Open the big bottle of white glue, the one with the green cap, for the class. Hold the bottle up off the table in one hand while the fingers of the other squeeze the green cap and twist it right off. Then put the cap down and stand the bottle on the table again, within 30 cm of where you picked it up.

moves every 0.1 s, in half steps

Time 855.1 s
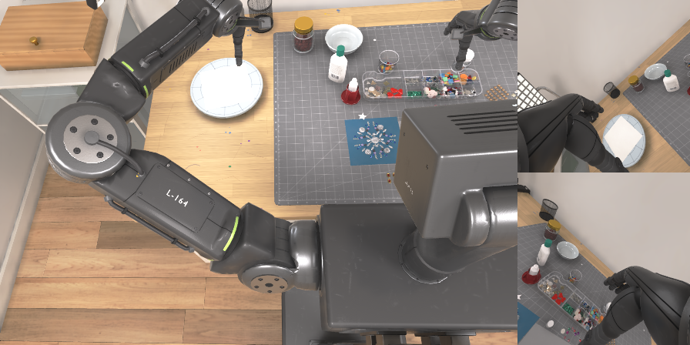C565 R596658394500600500501500600081t513490603i518589604m503590605r489590602l476588586e655613322 L479642392500600500499500400081t513510603i518411604m503410605r489410602l476412586e440593304

R500498498 L500498498
Rm500499500
Ri498500500m500484499r500491501l500498501
Ri496500500m500463488r500464495l502480506
Ri496500500m501452468r502446473l505455497
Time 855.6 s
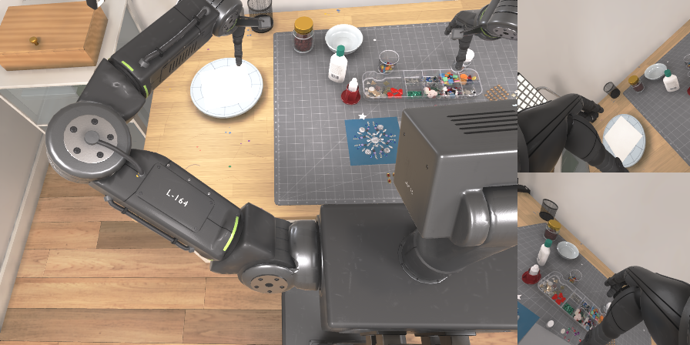C565 R596658394500600500501500600074t513490603i515589604m503563600r489567602l477576590e655613322 L479642392500600500499500400081t513510603i518411604m503410605r489410602l476412586e440593304

Ri497500500m502464463r502456456l506448473
Rm502483472l504466460
Rm501496488
Rm500499494l500500487
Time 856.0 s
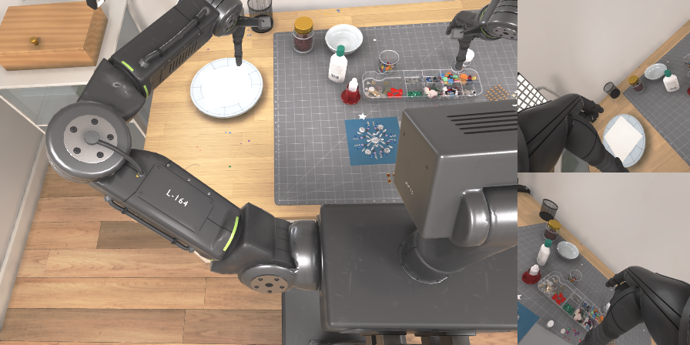C565 R596658394500600500501500600061t513489603i513589604m505537566r491533560l482532553e655613322 L479642392500600500499500400081t513510603i518411604m503410605r489410602l476412586e440593304

Rm500500496r500500495l500501495 Lm500501500r500501500
R488504508t500506501i500495501 L494514490502496488500t500494501i500506501m500506500r500506500l500504502
R469512521500502500500t500511501i500489501 L485538478505492470500t500489501i500511501m500512500r500512500l500509504
R451518535500504500500t500512501i500488501 L473560467507488454500t500489501i500513501m500512500r500512500
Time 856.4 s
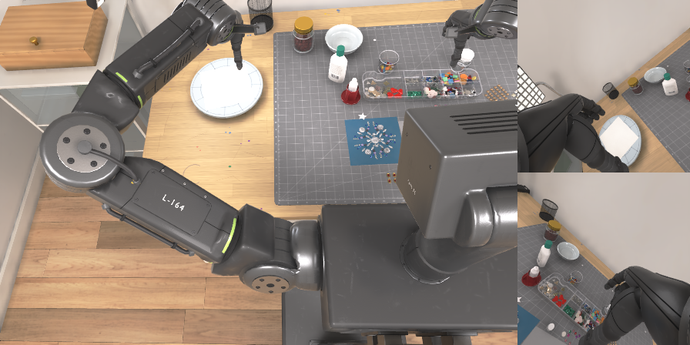C565 R593659397500600500502500600049t513497604i513581605m505537563r491533555l482533550e653613324 L479645390510599502502502400071t513503605i518420606m503419605r490419602l476418589e436596302

R441520540500506500500t500513500i500487500 L467574463510486444500t500495500i500503500m500499500r500506500
R439520544502506500500i500494500 L467580461510486438500t500487500i500505500m500502500r500505500l500504502
R441520544502506500500t500512500i500487500m500500499 L471582457510486438500t500498500i500502500m500503500r500502500l501504502
R443522544502506500500t500503500i500497500m499500500e434500548 L475582457510486438500t500497500i500504500m500505500r500503500
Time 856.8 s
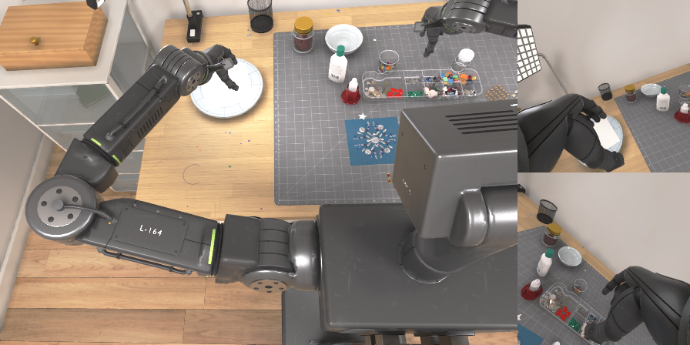C565 R583663405500600499506501600030t513510604i513568605m505537562r491533555l482533550e643613333 L473659384544589510512506401058t513494605i518425606m503423605r490424602l477423591e421619291

R443520542t500509500i500491500m500500499 L481580459510486440500m500505500e478784445
R443520542502506500500t500499500i500501500m500500501 L481582461510486440500t500486499i500506500m500502500e522786441
R445520544t500499500 L475586459508486440500t500497500i500501500m500501500
R445522544502506502500t500497500 L475588459508484438500t500502500i500499500m500501500
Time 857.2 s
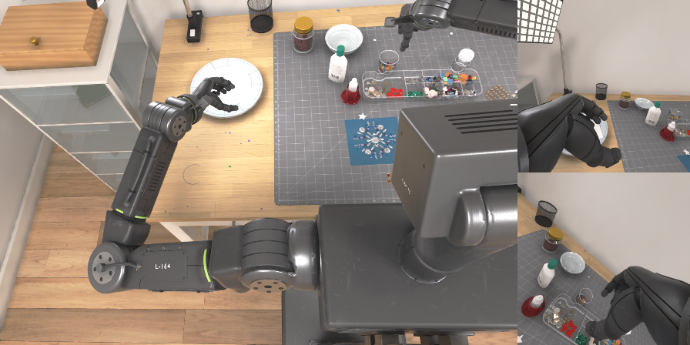C565 R572667413501600499509501600028t513511605i513567605m505537563r491533555l482533550e631613341 L470673378572566520522505403049t513488605i518429606m503425605r490426602l477425592e422668280

R445522544502506502500 L479590463510484438500
R443522544502506500500 L495594478510484444500t500505500
R443522544502506500500 L518596501507486452500e569584462
R443520544 L547584531505488464500e550560502
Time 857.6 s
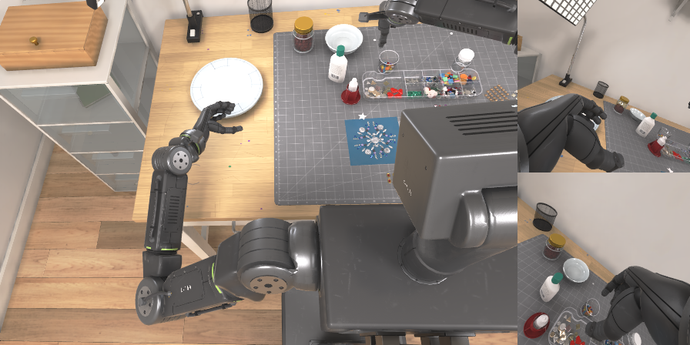C565 R562671421500600499512501599029t513510605i513567605m505537563r491533555l482533550e618617348 L471688376588537530532501405056t513494605i518426606m503426605r490426602l477425592e436691268

R443522544502506502500 L574560560505488478500e539548543
R443524544 L594538581504490488500
R443524544502506500500 L601522593504490492500
R445530542502506500500 L603516597504490492500
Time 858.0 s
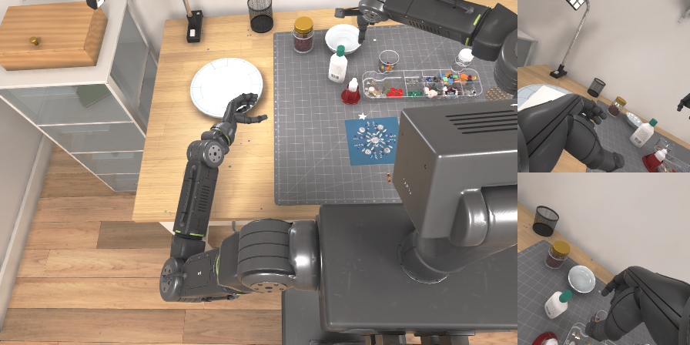C565 R551675429500600499515501599029t513510605i513567605m505537563r491533555l482533550e604623352 L487695391589528536538500407056t513495605i518426606m503426605r490426602l477425592e444700278

R449538538502506500500 L603512597504490492500
R457546533 L605510597504490492500
R469554525504504500500 L605510597504490492500
R482556515502504500500e450562498 L603512595504488494500
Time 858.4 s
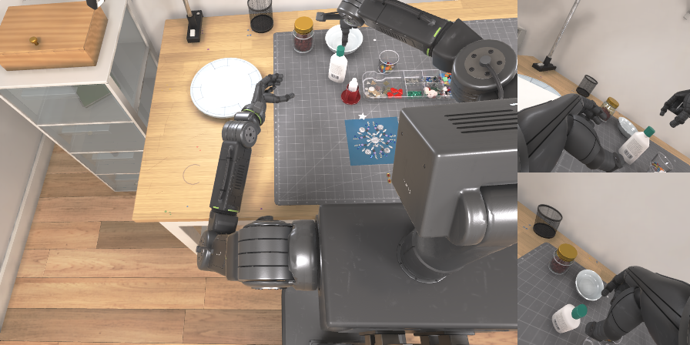C565 R544684435500600499518501598029t513510605i513567605m505537563r491533555l482533550e589632353 L505698408588522541542500409056t513495605i518426606m503426605r490426602l477425592e460709295

R492552506502504500500e470556501 L599516589504490494500
R498540500502504500500e486544500 L592520581502490494500
L582524571502490496500e582496563
R502508496 L570528558502492496500e560492552
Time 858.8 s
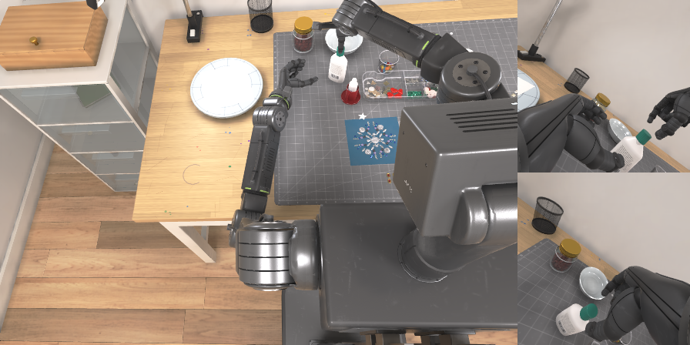C565 R543690436500600500520500598029t513510605i513567605m505537563r491533555l482533550e586639353 L521702422587518546547500412056t513495605i518426606m503426605r490426602l477425592e478711308

L561532546e545488543
L549534534
L537532525
L523526517
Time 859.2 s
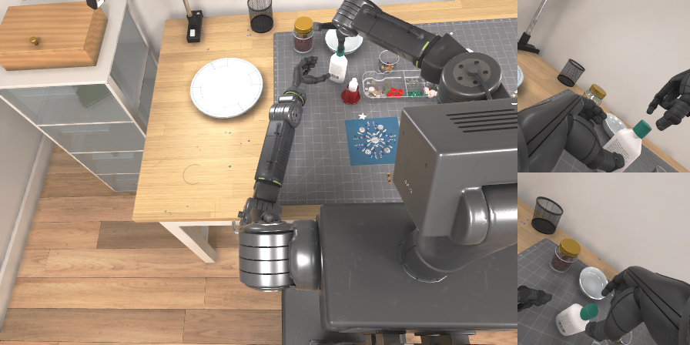C565 R543690436500600500520500598029t513510605i513567605m505537563r491533555l482533550e586639353 L529708429586516547548500412056t513495605i518426606m503426605r490426602l477425592e484709315

L514514508
hold
hold
hold
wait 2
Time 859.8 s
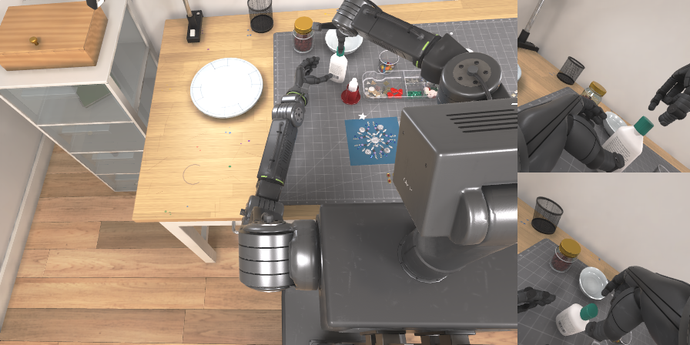C565 R543690436500600500520500598029t513510605i513567605m505537563r491533555l482533550e586639353 L530709430586517548548500412056t513495605i518426606m503426605r490426602l477425592e486708316

R504498496 L500496496
R504496494
hold
R502498494
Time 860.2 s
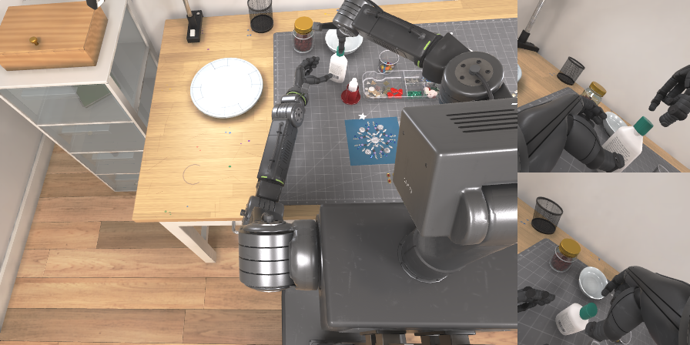C565 R543690436500600500520500598029t513510605i513567605m505537563r491533555l482533550e586639353 L530709429586517548548500413056t513495605i518426606m503426605r490426602l477425592e486708315

hold
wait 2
R502508498t500506500i500495500
R500520498t500511500i500490500
R500528498t500512500i500488500
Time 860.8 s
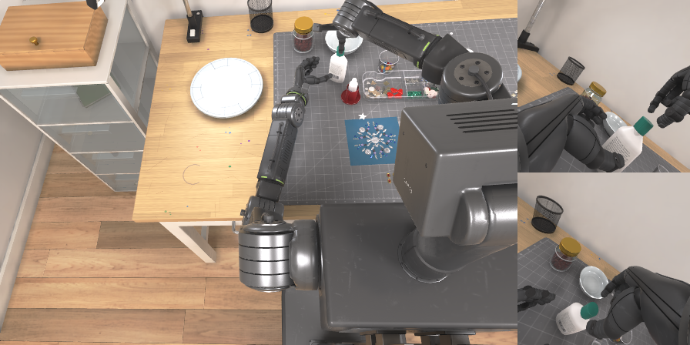C565 R543692436500600500520500598022t513515605i513563605m505537563r491533555l482533550e586640353 L530709429586517548548500413056t513495605i518426606m503426605r490426602l477425592e486708315

R500530498t500511500i500489500e492532496
R500526496t501509498i501491498m500500499e494532498
R502520496t500500499i500499500
Rt501510497i502488496
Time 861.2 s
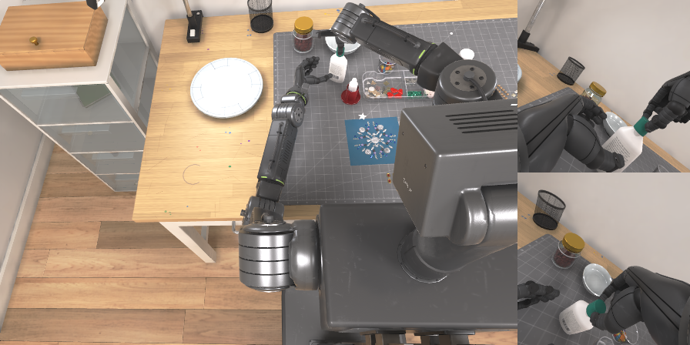C565 R543696436500600500520500598009t513524604i513555605m505537562r491533555l482533550e586644353 L530709429586517548548500413056t513495605i518426606m503426605r490426602l477425592e486709315

Rt502524491i504475490m500500497r500500498l501500498
Rt505535482i507465480
Rt505535482m500500497r500500497
Rt505535482i507467481m500500497l500500498
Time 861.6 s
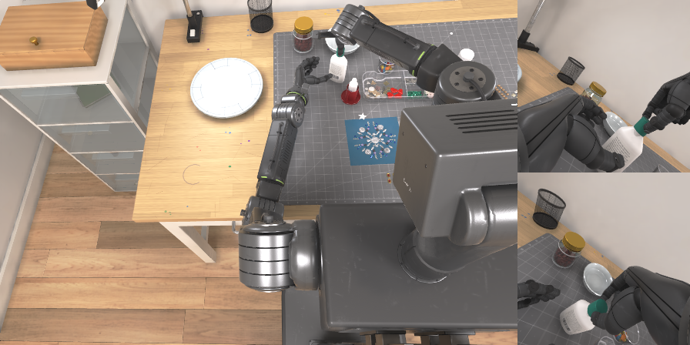C565 R543697436500600500520500598007t513525604i513552605m505537559r491533553l482533548e586645353 L530709429586517548548500412056t513495605i518426606m503426605r490426602l477425592e486709315

Rt505533484i507468482r500500498
Rt504530486i506471485m500500497r500500498l500500498
R502500496500496500500t503525490i504476489r500500498l501501498
R502500496500480500500t503521492i504479491m500500498r500500498e516512504
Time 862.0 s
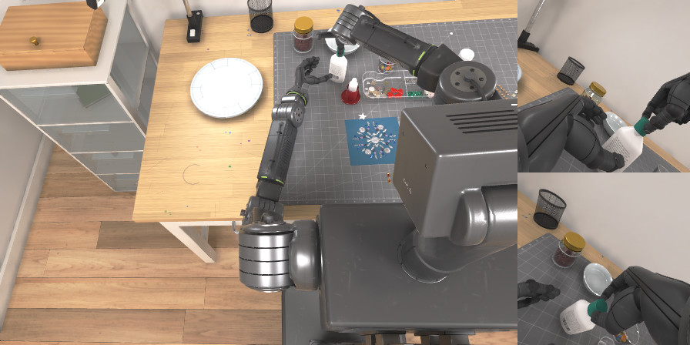C565 R543697436500600500519500598007t512525604i514552605m505537556r492533551l482534545e586645353 L530709429586517548548500412056t513495605i518426606m503426605r490426602l477425592e486709316

R502500496500458500500t502518494i503481493m500500498r500500498l500501498
R502500498500428500500t502517495i502483494m500500498r500501498
R504500498500406500500t501516495i503484494m500500498
R504500498500394502500m500501498r500501499l500501499
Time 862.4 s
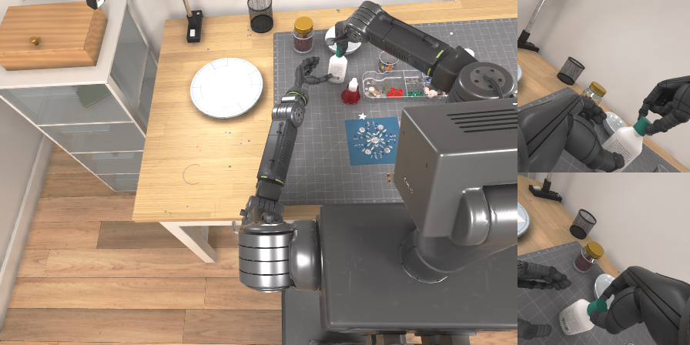C565 R543697436501600499475501597008t514525604i513553605m505537554r492534549l482534544e594647354 L530709429586517548548500412056t513495605i518426606m503426605r490426602l477425592e486708316

R504500498500392502500r500501499
R502500498502404502500t500518494i503482493
R502498500502420502500t501523491i504478490r500501499
R500500496502446502500i504477490
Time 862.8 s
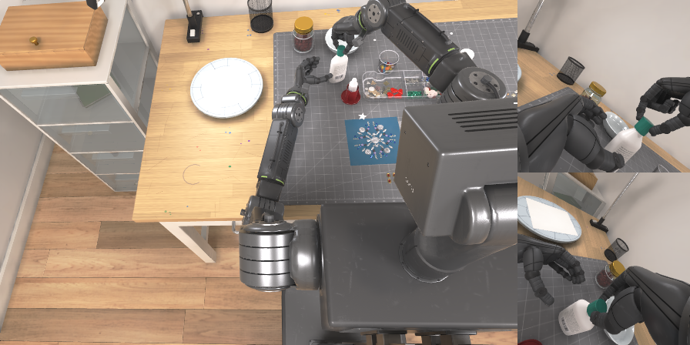C565 R543697437500600500428501570008t514525604i513552605m505538552r492535548l482535543e591650353 L530709429586517548548500413056t513495605i518426606m503426605r490426602l477425592e486708316

Rr500501499
hold
hold
Rt501521492i504479491 L502498498
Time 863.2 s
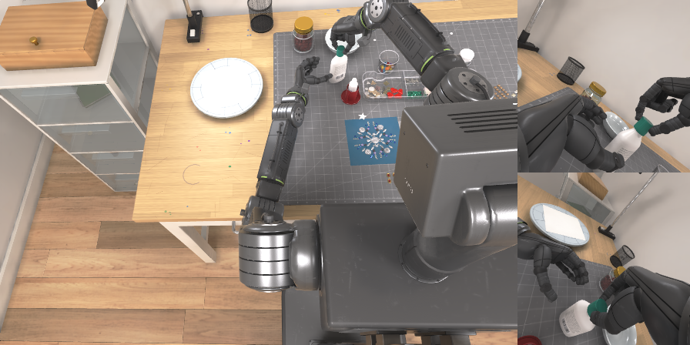C565 R543697436500600500423500564008t513525604i513552605m505538552r492536547l482535543e585648352 L530709429586517548548500412056t513495605i518426606m503426605r490426602l477425592e486708316

R502500494500500500500t501519493i504481492 Lm500501500r500501500l500501500
R502498494t500509498i501491498 L510502502t500496500i500504500m500505500r500505500l500505500
Rt500499500i499500500 L524508511
R502494496i498501500 L537512519t500496500m500505500r500505500l499504500
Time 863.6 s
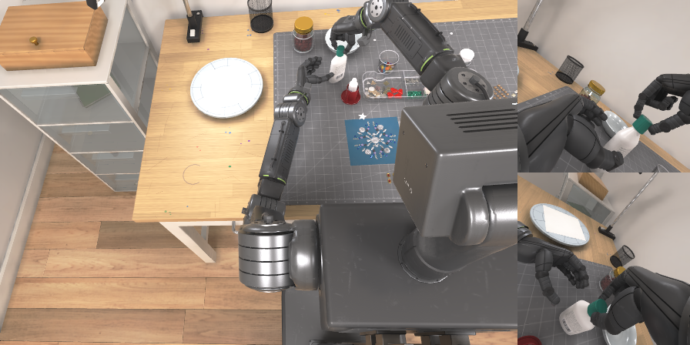C565 R543697436500600500423500564010t512523604i513554605m505538552r492536547l482535543e585648352 L533710431586517548548500413049t513492605i518430606m503431605r490430602l477430592e487708316

R502486494t501498500i499501500 L545510523t500496500i500504500m500505500r500505500l499505500
R502466492500502502500t501498500i500502500 L545506521t500496500i500504500m500505500r500505500l500505500
R504444488500504504500t500497500i499503500 L539502519t500496500i500504500m500505500r500505500l500505500
R510436484498512512500t500491500i499510500m500499504r500500503l500498502e582490509 L532500513t500496500i500505500m500505500r500505500l500505500
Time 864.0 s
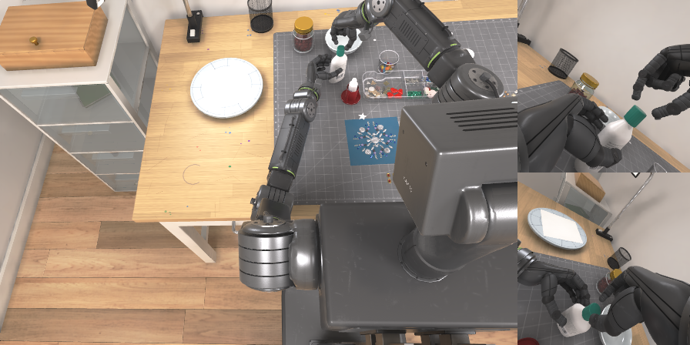C565 R543691436499600500424499565014t513521604i513557605m505538553r492536547l482535543e589647353 L540711435586517548548500412040t513488605i518434606m504436605r490436602l477435592e492705321

R515438476493522520500t500486500i500515500m500498506r500499503l500499502e594492507 L522498509t500496500i500505500m500505500r500505500l500505500
R521450469491530528500t500488500m500499506r500498506l500498505e608500501 L512500504t500496500i500506500m500505500r500505500l500505500
R523458461489532532500m500500505r500500504l500499503e610506491 Lt500495500i500506500m500505500r500505500l500505500
R525464455489532534500m500500504r500500503l500500501e607508485 L502498498t500495500i500506500m500505500r500505500l500505500
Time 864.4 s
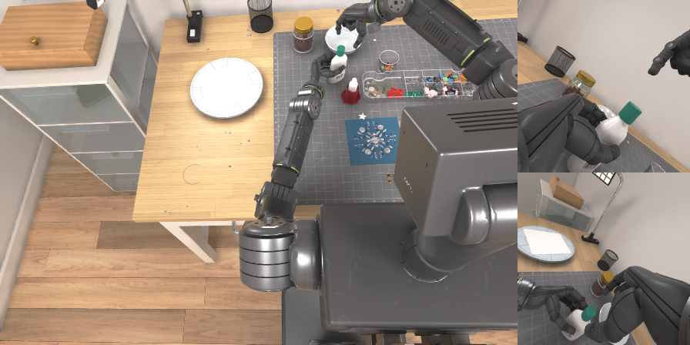C565 R546682431483598497437491577033t513508604i513571605m505536560r492534553l482533547e608646353 L542711436586517548548500412028t513483605i518441606m504442605r490442602l477442592e495704323

R526470451489532534500m500500503r500500502l501500501e599508481 Lt500495500i500506500m500505500r500505500l500505500
R526472451489534532500r500499502 Lt500495500i500506500m500505500r500505500l500505500
R528474451489534532500r500500502l500500501 Lt500499500i500507500m500500499r500505500l500505500
R528474451487532532500r500500501l500500501 Lt500495499i500503499m500502499r500501500l500504500
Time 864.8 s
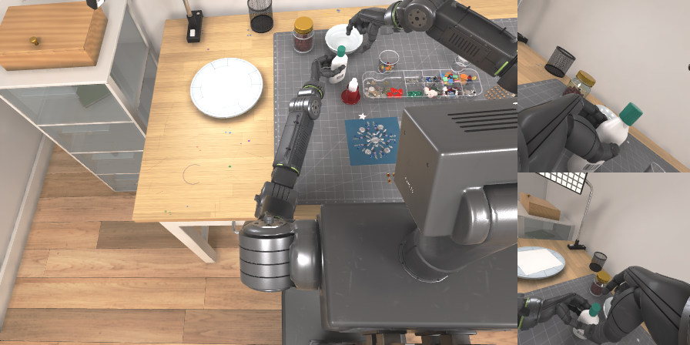C565 R550677423464593497457486589034t513507604i513571605m505536562r492534555l482533548e625647349 L542711436586517548548500412024t513482605i518446606m504445605r490446603l477448592e495704323

R526476451489532534500l500500501 Lt501479494i500509497m500505498r500503499
R526476451489532532500l500500501 Lt504464485i499515493m500509496r500505498
R526476451489534532500l500500501 Lt505460480i499520491m500511495l501503499
R526474451489532532500l500500501 Lt504462481r501506498
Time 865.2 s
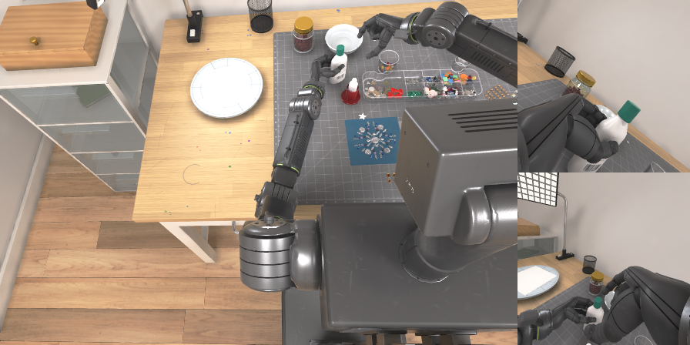C565 R554673415446584501478486597034t513507604i513571605m505536562r492534555l482533549e638649343 L542711436586517548548501412020t514478604i517445605m503446605r489447602l477450592e495704323

R524474451489532532500 Lt503462482i499523491m501512496
R524476451489532532500 Li499523490m501512495l500501500
R524476451489534532500
R524476449489532532500
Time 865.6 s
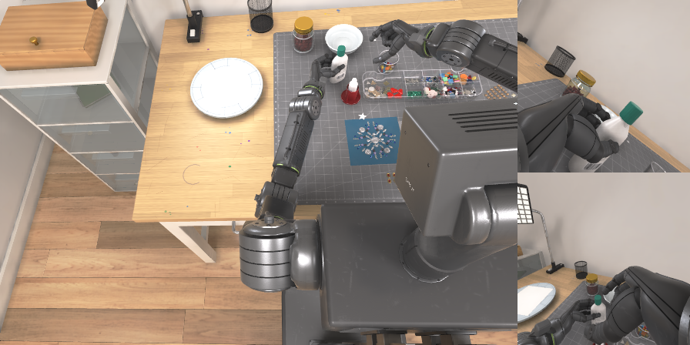C565 R558668407432573508501490599034t513507604i513571605m505536562r492534555l482533550e647652336 L542711436586517548548500412020t514479605i523448605m504447605r490447602l477450592e495704323

R524476449489532532500
R524476449489532532500
R522476451489532530500e531512467
R517482463491526524500 Lt503461480m500511496l501502500
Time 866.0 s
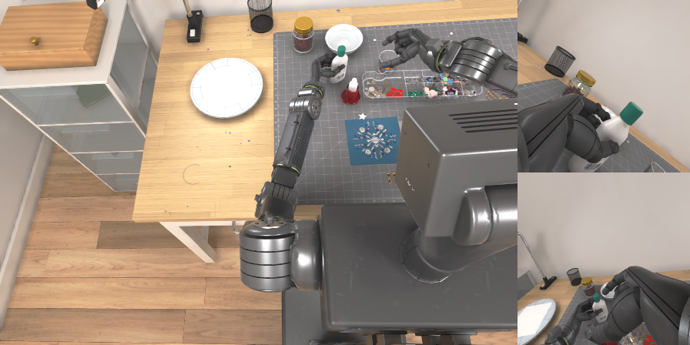C565 R562664398422560519522498598034t513507604i513571605m505536562r492534555l482533550e654655330 L542711436586517548548500412020t514479605i523448605m503447605r490447602l477450592e495704323

hold
R500496492
hold
hold
hold
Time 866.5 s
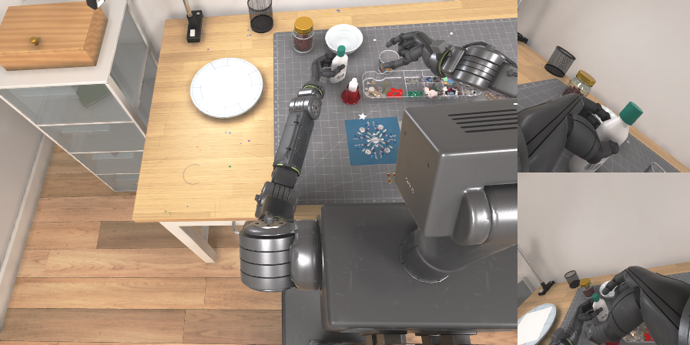C565 R563663397421557521526500597034t513507604i513571605m505536562r492534555l482533550e655655328 L542711436586517548548500412020t514480605i523448605m503447605r490447602l477450592e495704323

Lt504460480i493522490m501511495l501503499
hold
R496500498
hold
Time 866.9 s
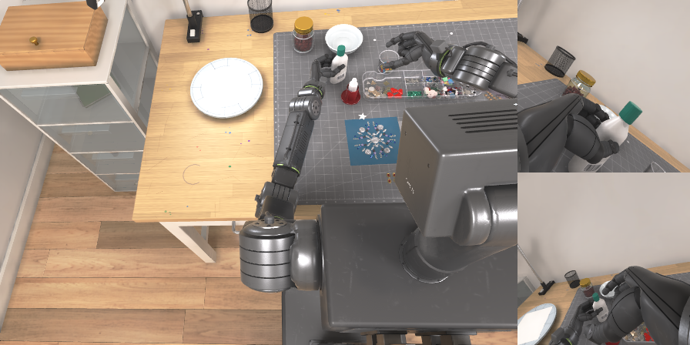C565 R563663397421557521526500597034t513507604i513571605m505536562r492534555l482533550e655655328 L542711436586517548548500412020t514479605i521447605m504447605r490447602l477451592e495704323

L498496496
hold
hold
hold
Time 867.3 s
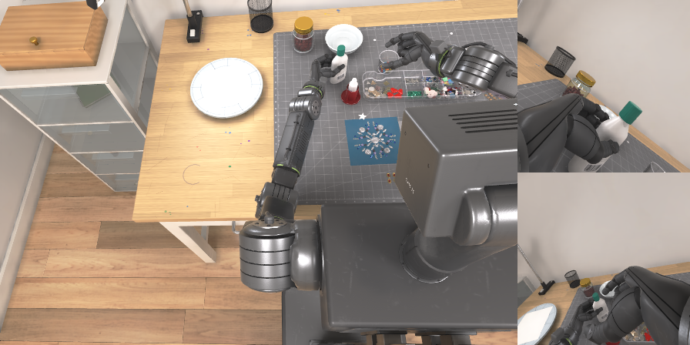C565 R562663397421557521526500597034t513507604i513571605m505536562r492534555l482533550e655655328 L542711436586517548548500413020t514479605i521447605m504447605r490447602l477451592e495705322

L500476498l502501500
L500452496500498500500
L498426490500492500500e536508487
L493414478500486500500e539512477
